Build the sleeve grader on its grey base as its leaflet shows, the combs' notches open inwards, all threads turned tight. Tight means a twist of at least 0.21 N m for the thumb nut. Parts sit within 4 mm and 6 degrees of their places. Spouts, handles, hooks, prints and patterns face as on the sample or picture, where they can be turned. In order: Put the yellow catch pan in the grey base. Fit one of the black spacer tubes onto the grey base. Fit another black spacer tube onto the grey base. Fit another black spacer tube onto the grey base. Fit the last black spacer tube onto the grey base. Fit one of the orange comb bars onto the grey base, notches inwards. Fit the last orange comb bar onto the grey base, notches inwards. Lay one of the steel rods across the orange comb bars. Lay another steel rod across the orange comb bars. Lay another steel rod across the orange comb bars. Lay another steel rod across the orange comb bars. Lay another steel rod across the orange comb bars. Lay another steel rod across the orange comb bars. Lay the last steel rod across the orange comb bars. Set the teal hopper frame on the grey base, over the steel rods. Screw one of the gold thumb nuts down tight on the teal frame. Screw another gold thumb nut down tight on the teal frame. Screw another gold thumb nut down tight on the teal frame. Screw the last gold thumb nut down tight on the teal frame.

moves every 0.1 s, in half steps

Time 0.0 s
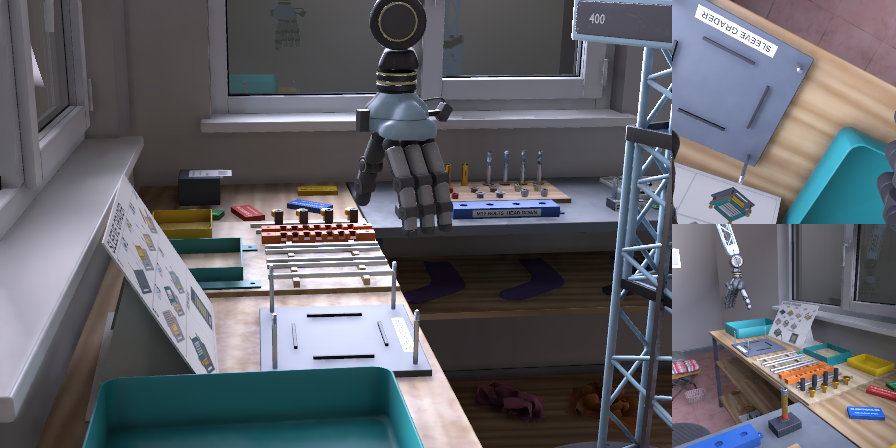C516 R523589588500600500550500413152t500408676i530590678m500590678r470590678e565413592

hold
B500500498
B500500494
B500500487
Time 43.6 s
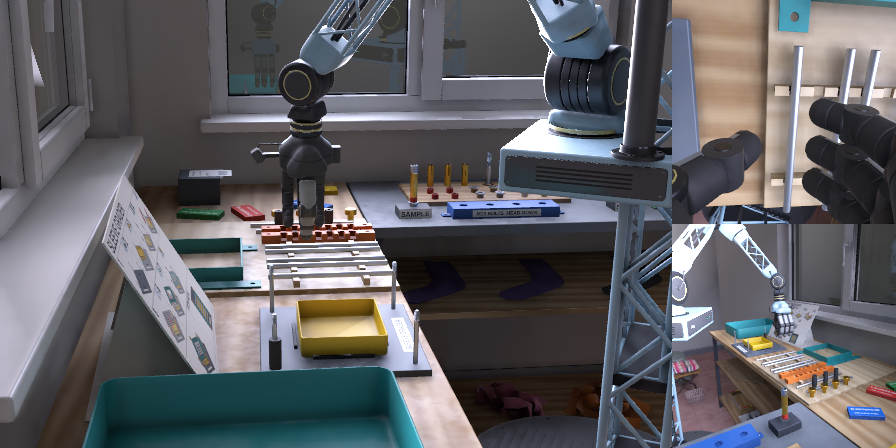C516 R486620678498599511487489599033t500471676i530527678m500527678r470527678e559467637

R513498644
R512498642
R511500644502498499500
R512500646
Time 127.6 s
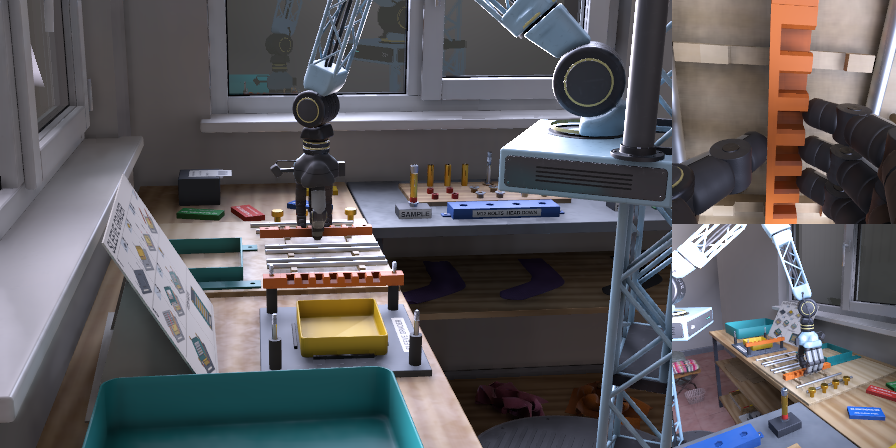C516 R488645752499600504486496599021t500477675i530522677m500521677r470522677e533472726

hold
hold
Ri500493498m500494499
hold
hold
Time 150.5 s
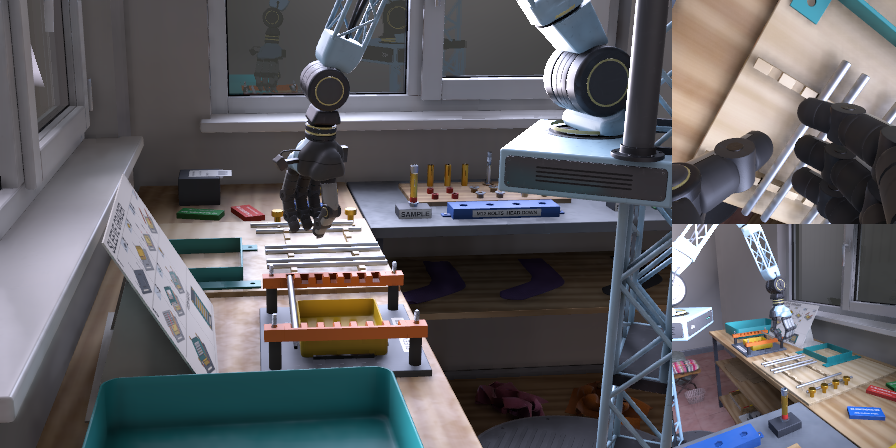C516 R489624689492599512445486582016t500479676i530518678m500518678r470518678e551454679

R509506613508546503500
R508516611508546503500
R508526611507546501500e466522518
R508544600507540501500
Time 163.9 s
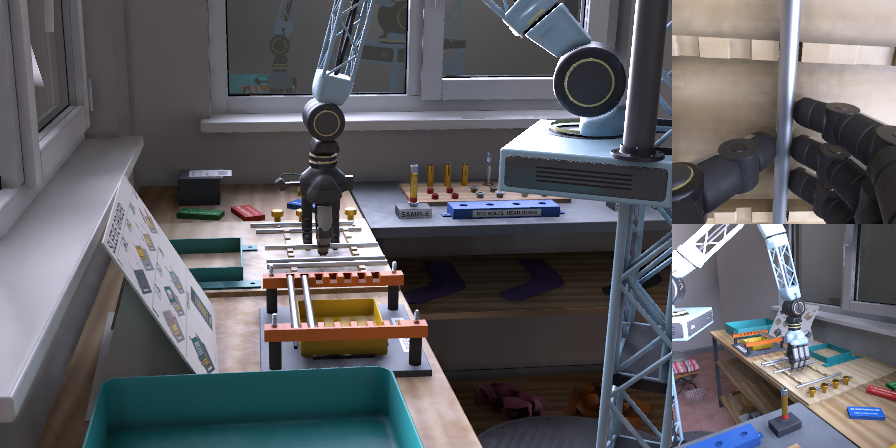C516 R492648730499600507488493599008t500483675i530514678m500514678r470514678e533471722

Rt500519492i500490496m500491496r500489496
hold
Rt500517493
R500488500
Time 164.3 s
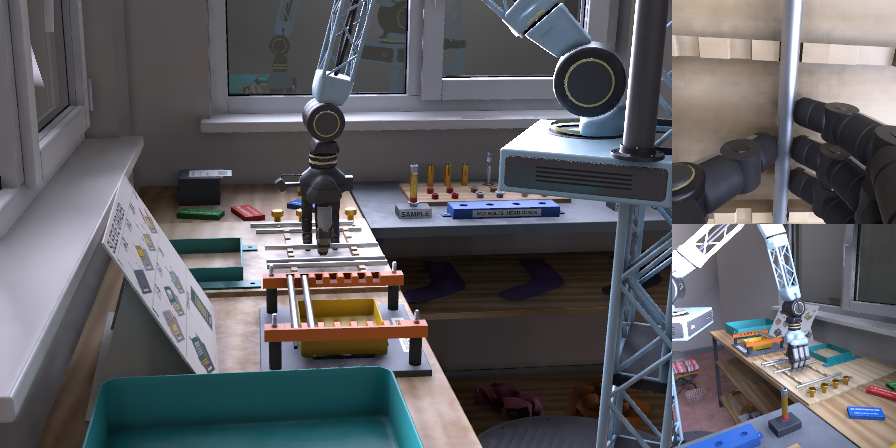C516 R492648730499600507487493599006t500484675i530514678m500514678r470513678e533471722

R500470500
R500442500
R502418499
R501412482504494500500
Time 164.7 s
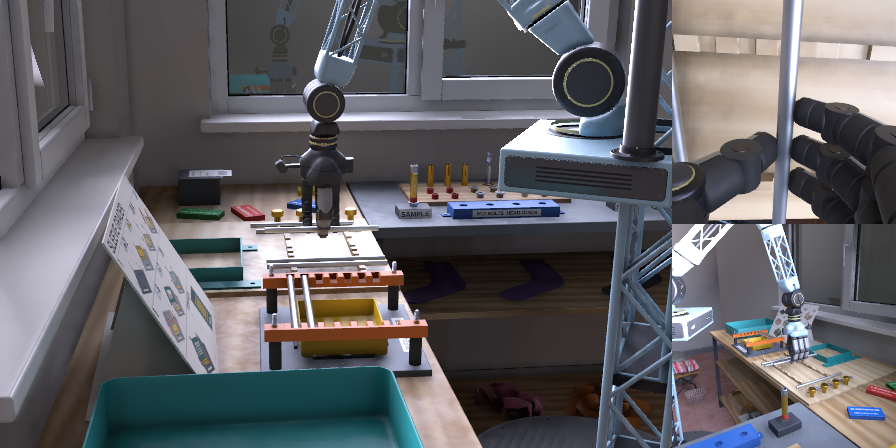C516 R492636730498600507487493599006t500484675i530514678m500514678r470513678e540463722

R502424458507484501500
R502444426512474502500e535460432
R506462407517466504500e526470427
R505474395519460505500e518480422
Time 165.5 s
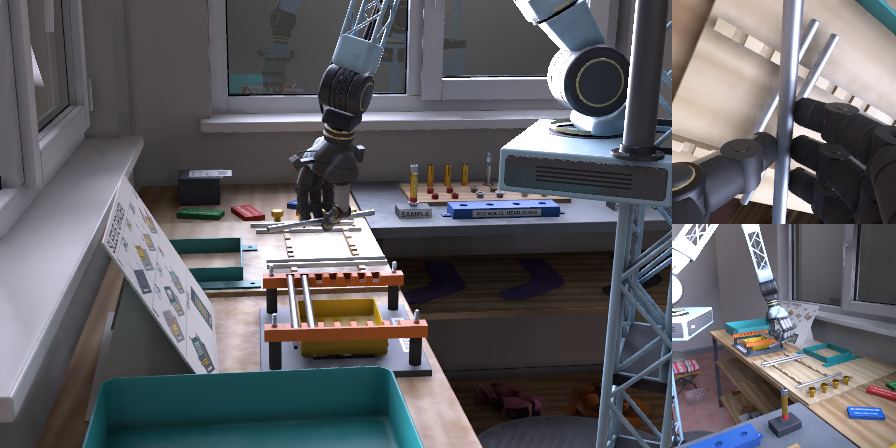C516 R494624692482595525445469577006t500484675i530514678m500514678r470513678e551452694

R508496387516456513500e499508451
R506498387514456514500e501506439
R506498387513456516500e505508427
R508498387513456516500e501512433
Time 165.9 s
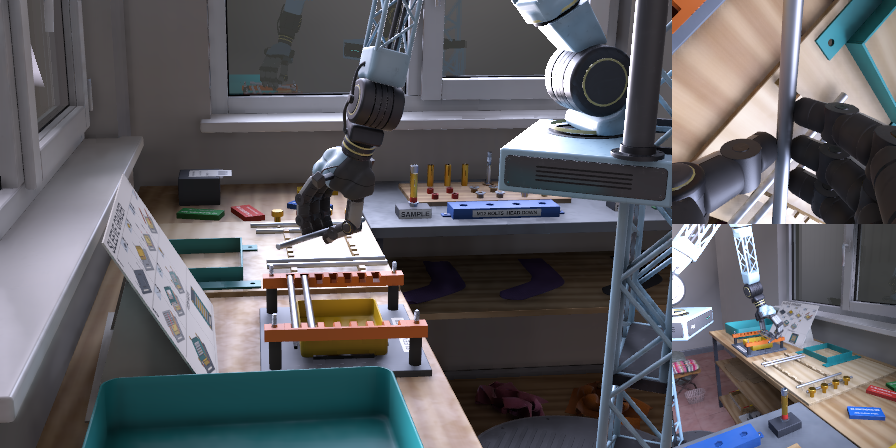C516 R495623669464589527428455554006t500484675i530514678m500514678r470513678e551453682

R509498389511456517500e497514445
R508498391509458518500e497518445
R509498389508458520500
R509498389506456521500
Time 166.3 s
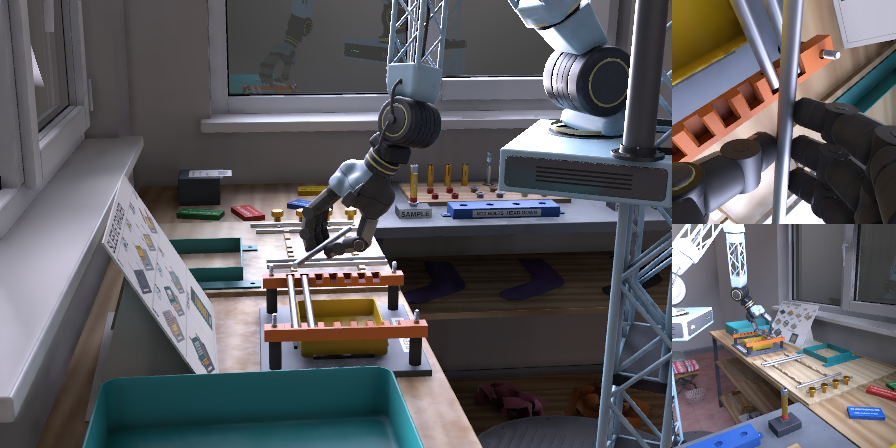C516 R496623646446582520423443527006t500484675i530514678m500514678r470513678e550457670

R508498391505456522500
R507500394504458520500
R507506394502458521500
R506520403501460519500
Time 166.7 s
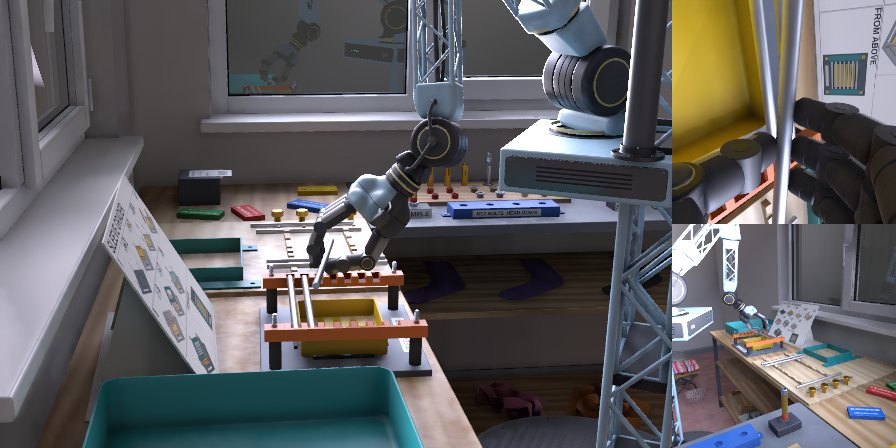C516 R497623624431573503427431503006t500484675i530514678m500514678r470513678e548462659

R506538420500466515500
R502546447500478511500
R501542476499488507500
R500526496e469532498
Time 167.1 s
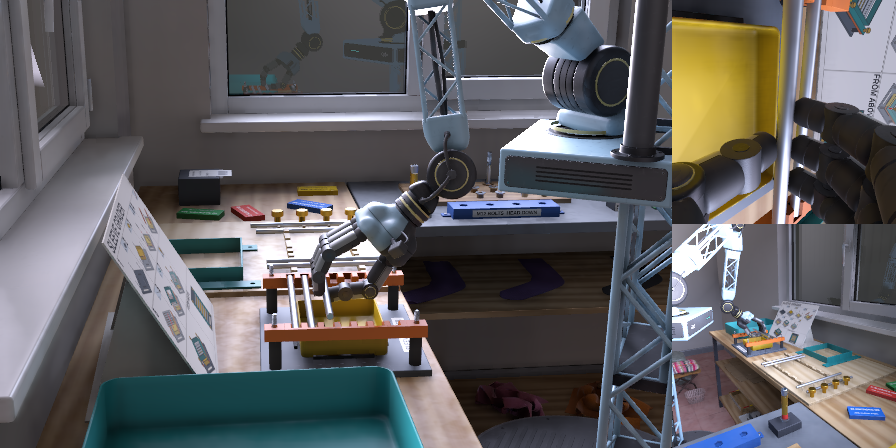C516 R498632614427568493433427493006t500484675i530514678m500514678r470513678e541473651

hold
hold
hold
hold
hold
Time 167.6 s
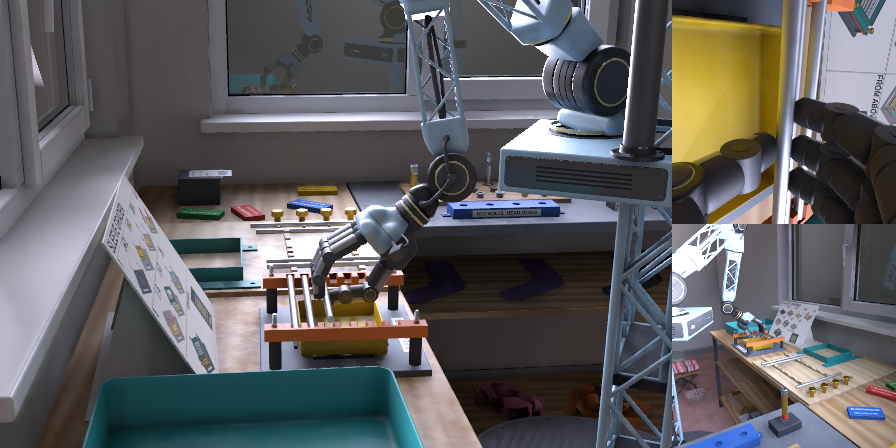C516 R498632614427568493433426493006t500484675i530514678m500514678r470513678e539475652

R498510501e487512505
R497518499499500498500e476522510
R496522500e470528512
R498516501e473524513
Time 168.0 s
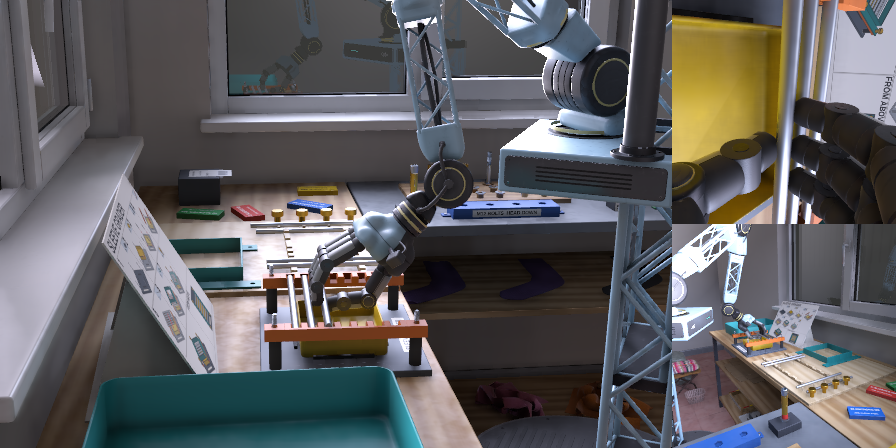C516 R497636614427568493432427494006t500484675i530514678m500514678r470513678e535478654

R503510501e481518508
Ri500491498r500489496e493506505
hold
hold
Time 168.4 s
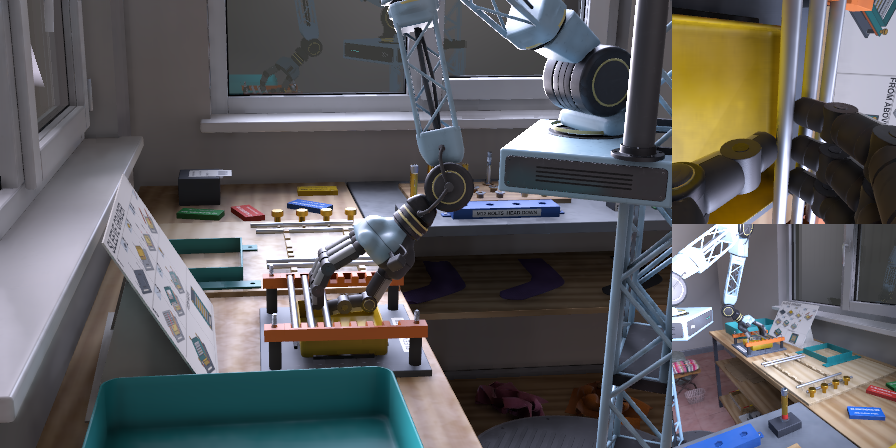C516 R497637614427568493432427493007t500484675i530513678m500514678r470513678e532480655

hold
R500500500t500508497i500496498m500496498r500494498
Rt500501500i500500499m500500501r500500501
Rt500499500i500501500m500501500r500501500
hold
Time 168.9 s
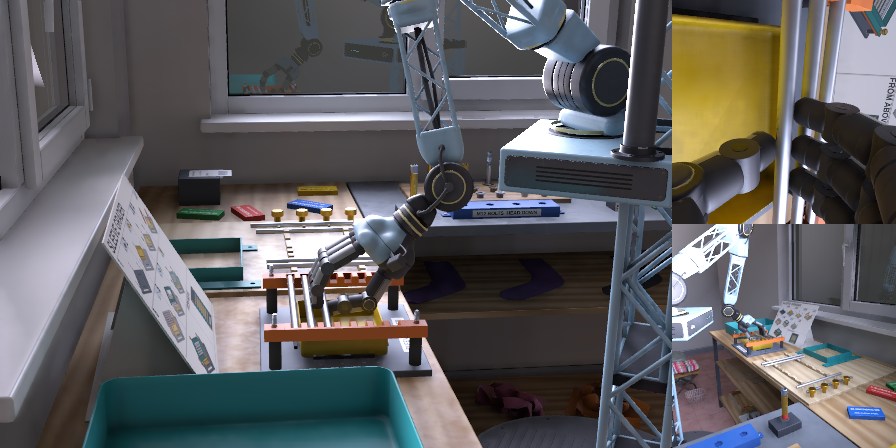C516 R497637614427568493432427493009t500483676i530515678m500515678r470514679e532480655

Rt500499499i500501500m500501499r500501499
Ri500501500
Rt500498500i500503500m500502500r500502500
Rt500498500
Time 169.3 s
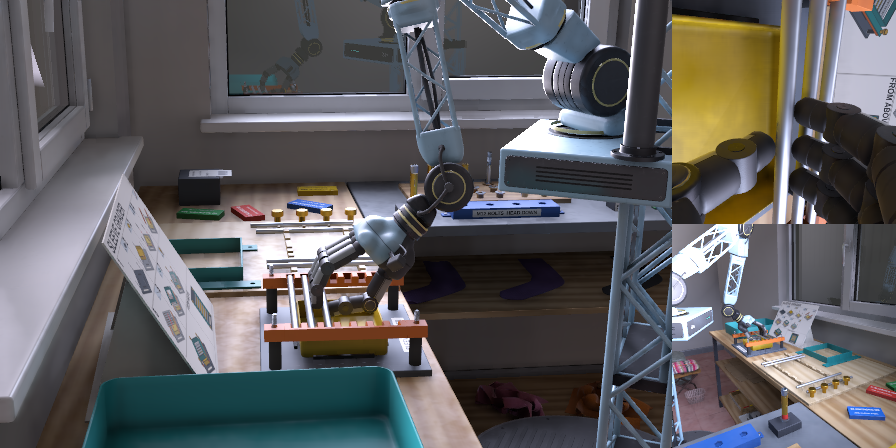C516 R497637614427568493432427493012t500481675i530515678m500516677r470516678e532480655

R504492500i500503500
R512478502t500500499
R514460503t500501500i500502500m500501500r500502500
R512444504
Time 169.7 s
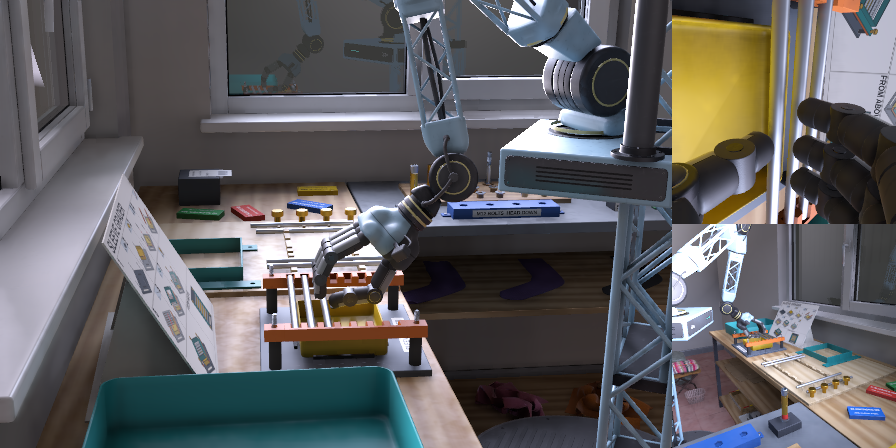C516 R499632614427568493432427493014t500480675i530518678m500517678r470517678e535477656

R505444517500510496500t500500501m500501500
R498454544503526490500t500499501
R493468574500542485500
R492480596498552479500e530456542
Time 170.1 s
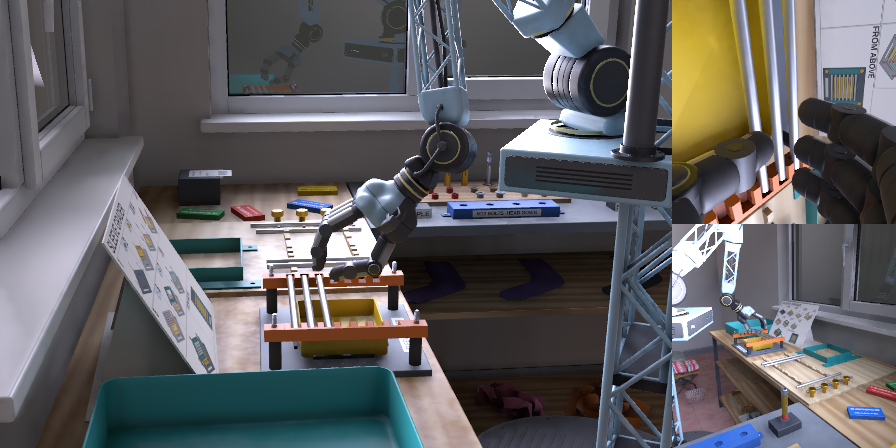C516 R499624622431572504428431504015t500480676i530519678m500518678r470518678e543466662

R492490607495558476500
R491496611495562476500
R490500614493564477500
R488502615489564479500
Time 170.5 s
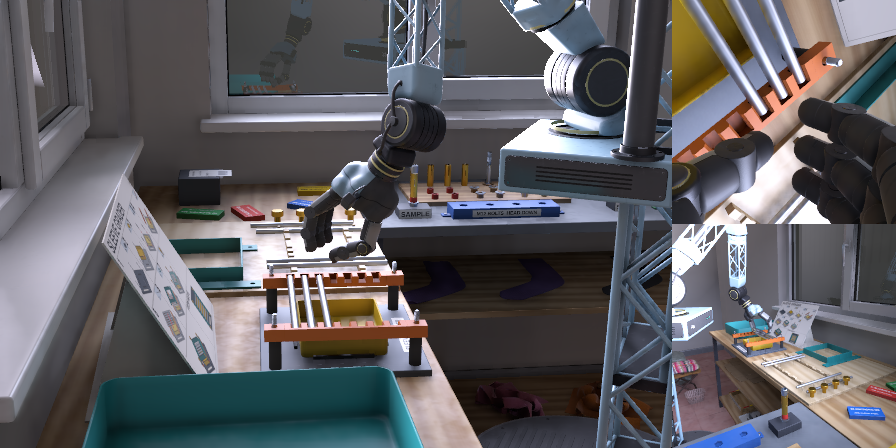C516 R498623647452584527428445542015t500480676i530519678m500518678r470518678e546460673

R489502617487562479500
R488502615484562481500
R489504617482562482500
R489510617481562484500e490500597
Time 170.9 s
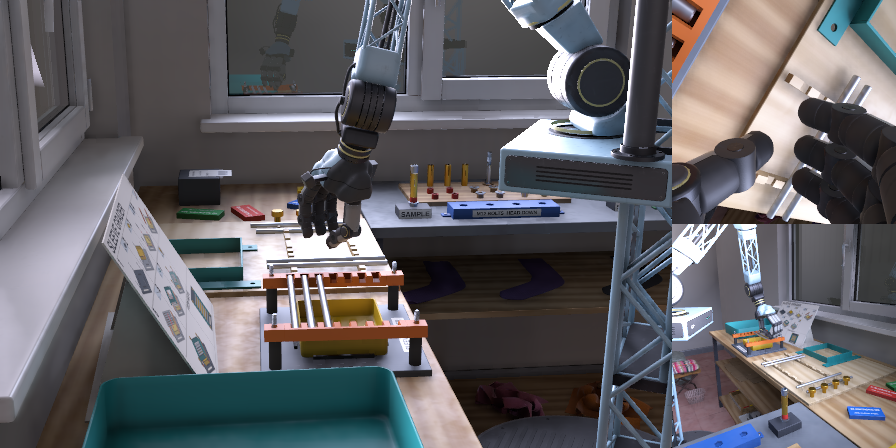C516 R496624671477592532447461575015t500480676i530519678m500518678r470518678e545457689

R490520614480560487500e484510599
R491530611480558489500e479518597
R493546600482552492500e471528583
R494564582485542495500e462540565
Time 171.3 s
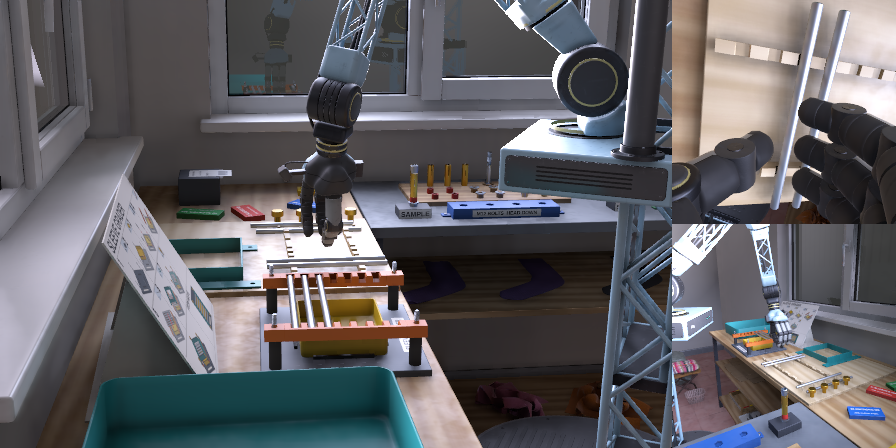C516 R495631692495597524479475594015t500480676i530519678m500518678r470518678e541460708

R497568555490528497500e458544541
R498556527496514500500
R499534509498506501500
R500514500
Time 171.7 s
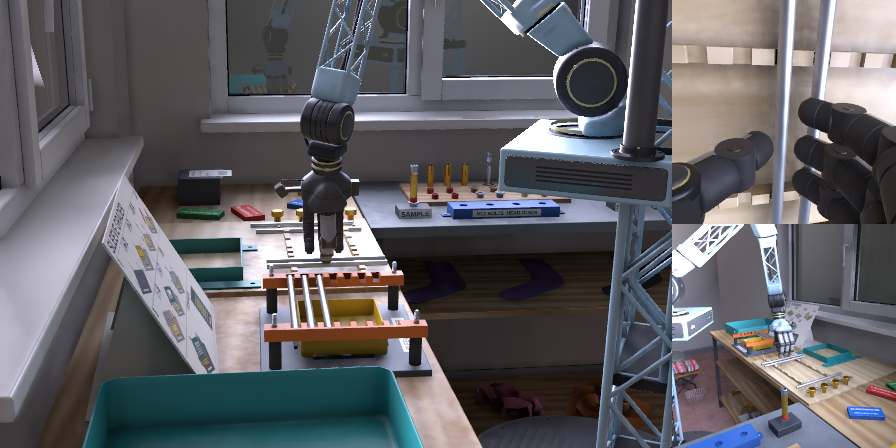C516 R494641697498598521488479597015t500480676i530519678m500518678r470518678e534468713

hold
hold
hold
R506512500
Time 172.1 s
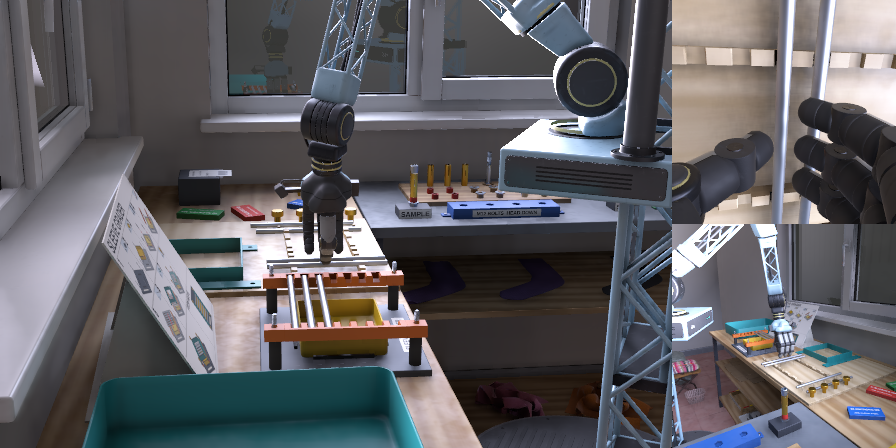C516 R494641698497598521488479597015t500480676i530519678m500518678r470518678e534468712

R512526502
R511536500
R505532502
R502520499
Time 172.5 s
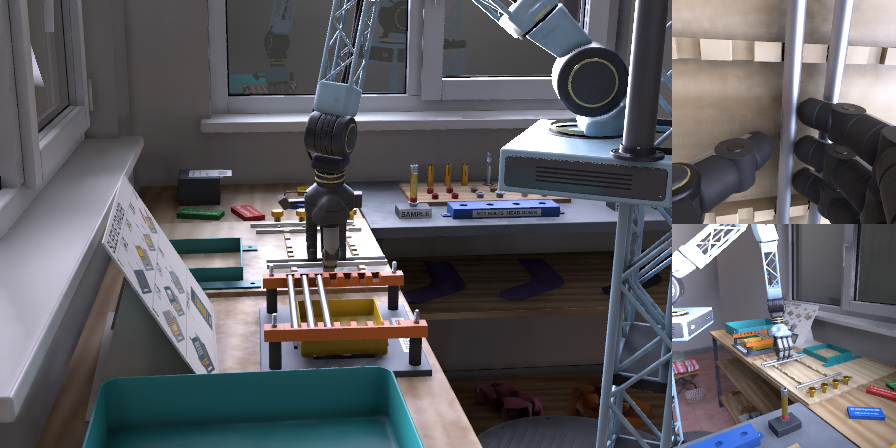C516 R496647698498598521488479597015t500480676i530519678m500518678r470518678e530471709

hold
hold
Rt500498501
Rt500497501
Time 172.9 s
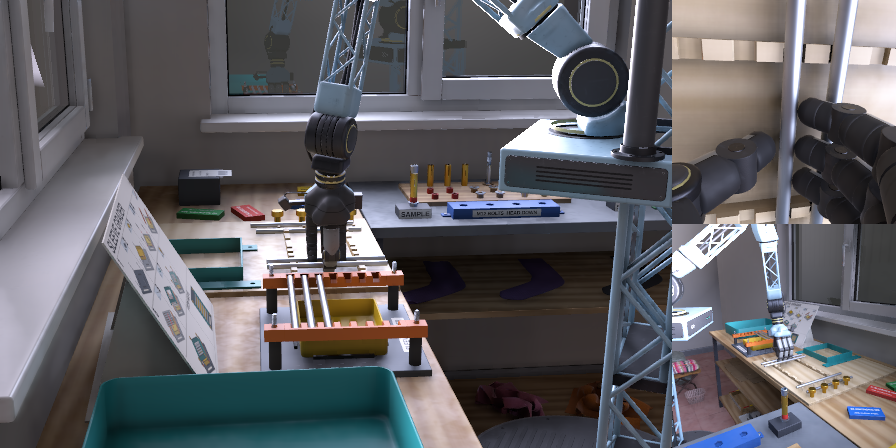C516 R496648697497598521488479597014t500481675i530519678m500518678r470518678e530472709

hold
Rt500502501i500497500m500497500r500497500
Rt500503501i500495500m500496500r500495500
Ri500495500m500501500
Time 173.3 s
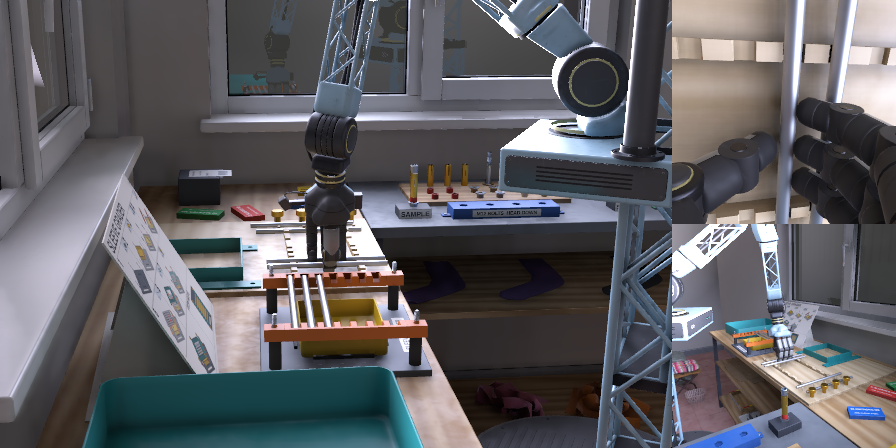C516 R496648697497598521488479597011t500483676i530517678m500517678r470517678e530472709

Rt500504500i500500499m500501500r500501500
R501504502t500499500i500499500m500499500r500499500
Rt500506498i500495498m500495499r500495498
Rt500512495i500490497m500491498r500490497
Rt500518492i500488496m500490497r500488496
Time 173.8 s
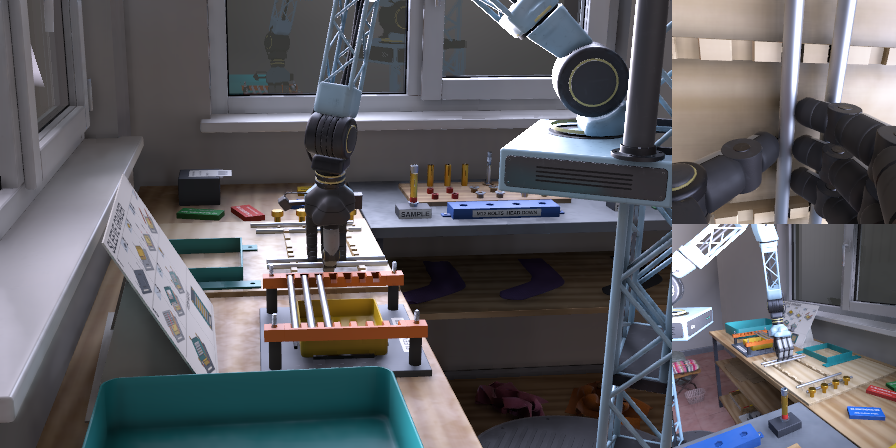C516 R496648698497598521488479597008t500485675i530516678m500516678r470516678e530472709

Rr500489496
hold
R500494500
R500478500
R500450500e535466522
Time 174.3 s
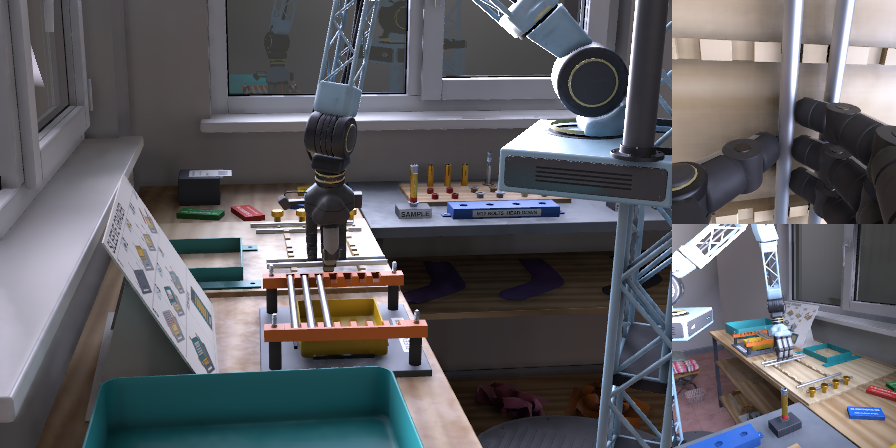C516 R496647697497598521488479597006t500485675i530515678m500515678r470515678e531471709

R501420502e556446531
R503408490501494502500e564440519
R504416472505484502500e555446493
R506438450509474501500e538462467
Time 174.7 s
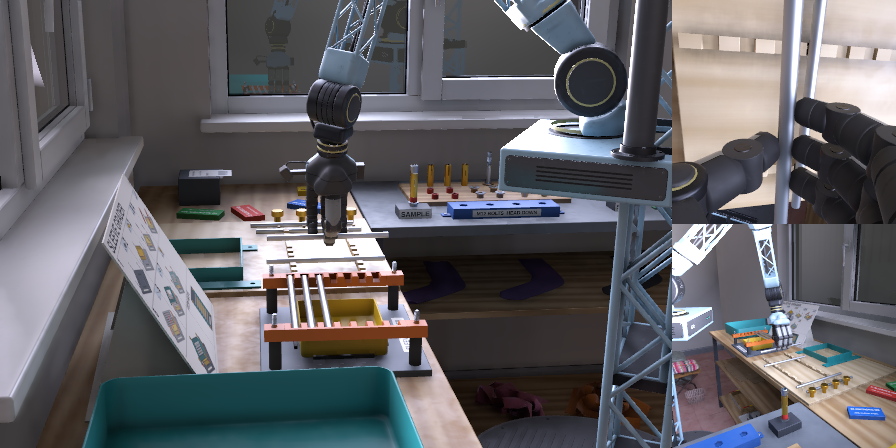C516 R496630696495597522484477596006t500485675i530515678m500515678r470515678e542460712

R506460435513468501500e522478448
R508474430514464503500e512488439
R509484427515462505500e506492435
R509490427514462507500e504496436
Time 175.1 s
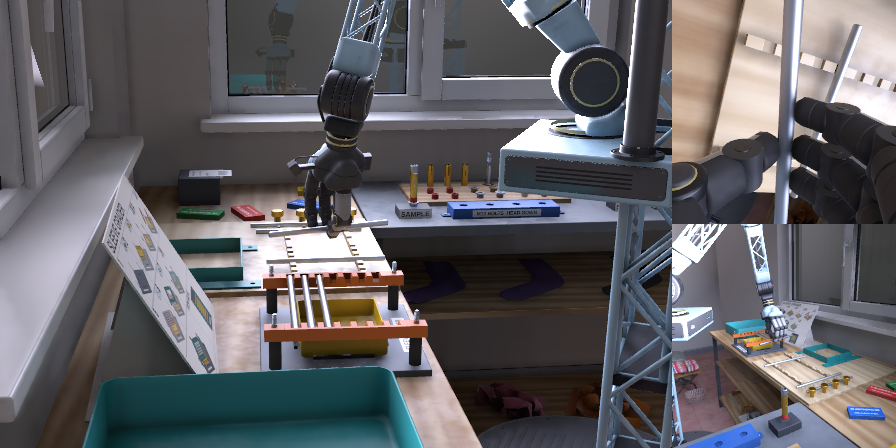C516 R497624684488595528465470588006t500485675i530515678m500515678r470515678e545456701

R509494427514462507500
R509496427512462508500
R508496430512462508500
R510498429510464509500
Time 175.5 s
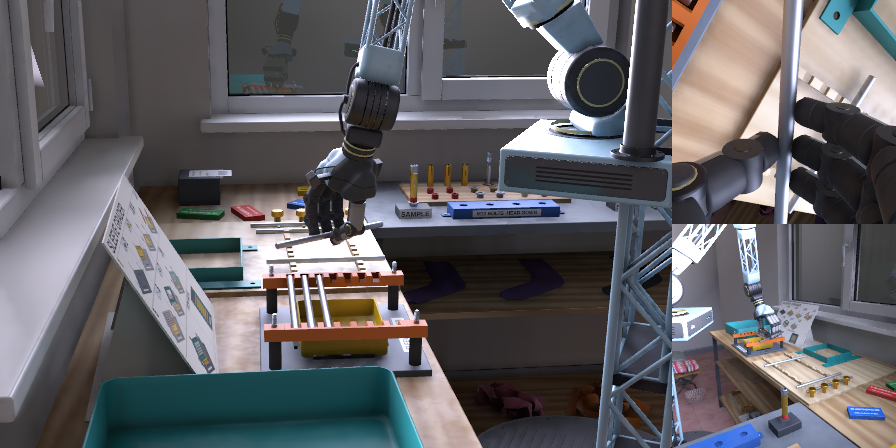C516 R499623667474591532443458570006t500485675i530515678m500515678r470515678e546456688

R510498429511464511500
R511498431509462511500
R510500429509462511500
R509500432509462511500
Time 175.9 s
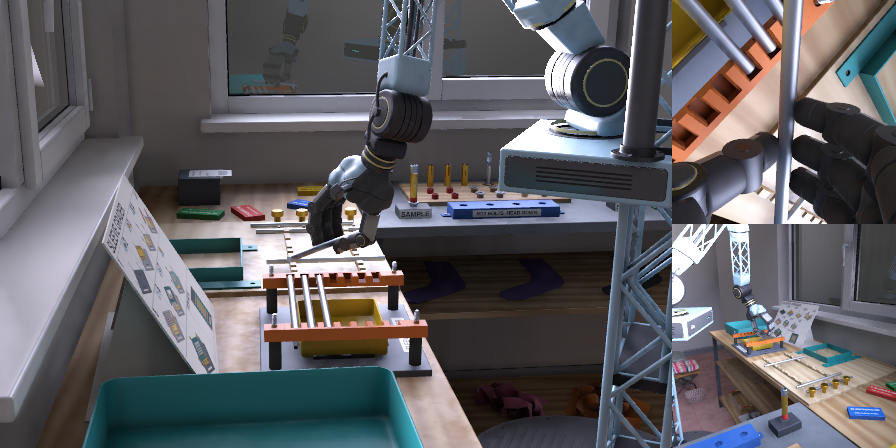C516 R500623653459586530430449550006t500485675i530515678m500515678r470515678e547458677

R511500431508462514500
R509498432506462515500
R509498432506462515500
R509498432505462513500
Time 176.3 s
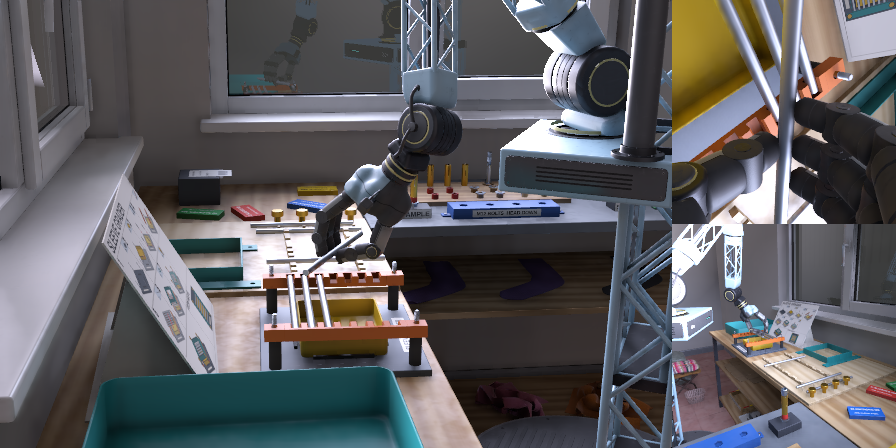C516 R502623638444580521425440528006t500485675i530515678m500515678r470515678e547460667

R509498432503462514500
R509500432502462514500
R509504432500462515500
R509514436500464515500
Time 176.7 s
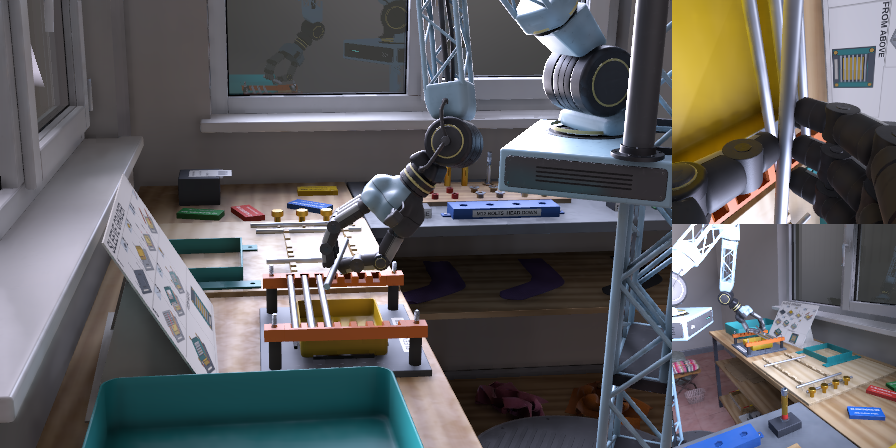C516 R503623624433574506427432506006t500485675i530515678m500515678r470515678e546463660

R509530442499466513500m500491496
R506540457500474511500
R503544475500486506500
R501532491499494503500
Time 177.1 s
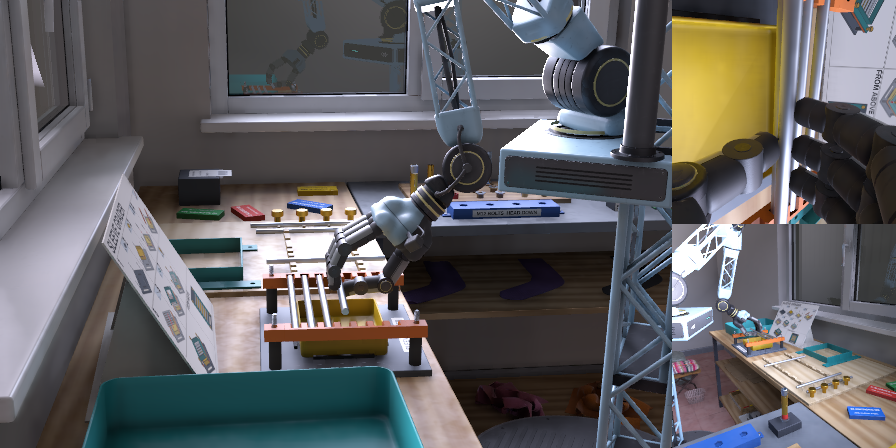C516 R504630614427568494432427493006t500485675i530515678m500515678r470515678e540473653

R500516500
hold
hold
hold
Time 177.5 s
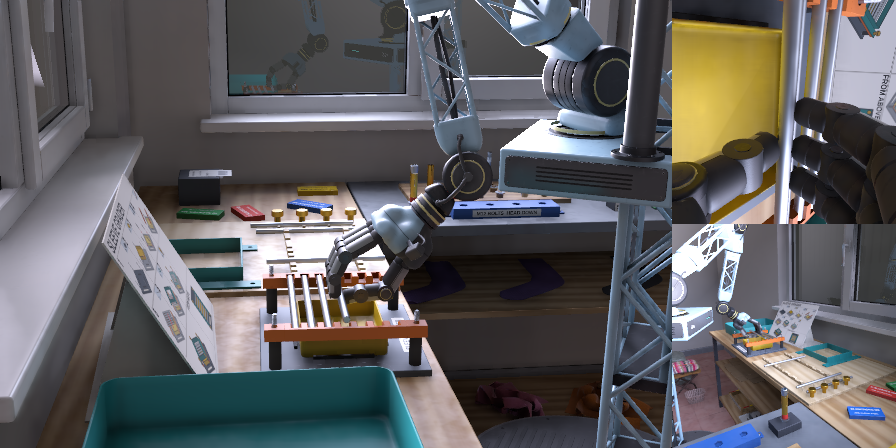C516 R504632614427568493432427493006t500485675i530515678m500515678r470515678e538475653

R500508500
R500518500
R500522500501500502500e478528494
R500518500e475526502
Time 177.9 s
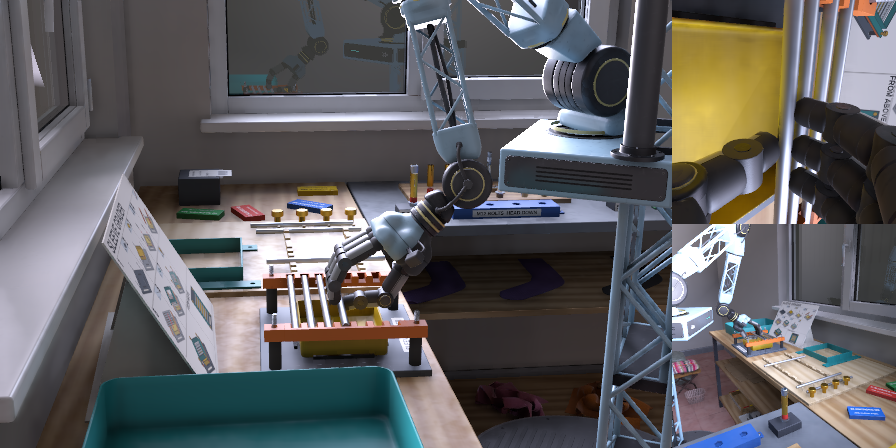C516 R504636614427568493433426493006t500485675i530515678m500515678r470515678e535479652

Re483518505
hold
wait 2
R500500500t500509496i500495498m500496498r500495498
Rt500501500i500499500m500499500r500499500
